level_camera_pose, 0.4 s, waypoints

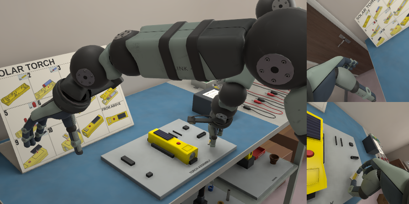R 201 563 912, 0 100 0, 13 0 99, 12, tips 14 21 91, 15 55 92, 5 37 55, -8 34 50. L -176 360 562, 0 100 0, 93 0 -38, 81, tips 13 10 103, 18 -89 104, 3 -89 105, -11 -90 102. Base. Camera 602, 1 43 90, 100 -3 0
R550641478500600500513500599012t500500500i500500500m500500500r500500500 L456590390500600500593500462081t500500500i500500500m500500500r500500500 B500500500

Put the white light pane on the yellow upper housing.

R550640478500600500513500599000t500505498i501494497m500500498r500500498
